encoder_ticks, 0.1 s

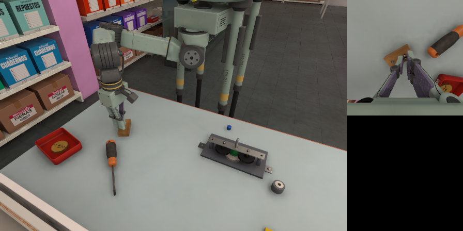R joints 62 101 -77 113 -75 97 -44, 663 -27 51, 0 0 -100, 99 14 0, 7. Torso joints 598. Base. Camera 1002 440 520, -64 -45 -63, -57 82 0
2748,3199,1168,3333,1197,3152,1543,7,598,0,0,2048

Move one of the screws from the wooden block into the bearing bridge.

2735,3222,1194,3323,1228,3169,1556,0,598,0,0,2048
